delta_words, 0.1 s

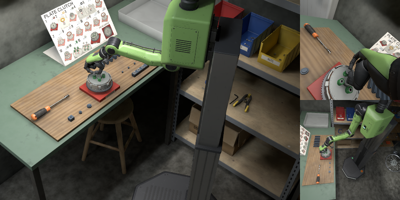R -231 1350 1606, 0 100 0, -92 0 38, 0, tips 15 36 106, 21 56 108, 7 45 70, -10 42 62. Base. Camera 2317, 3 69 73, 100 -4 0

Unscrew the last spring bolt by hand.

R down 1 tipaway 0t499501498i502500498m500500499r500500500 B500500500
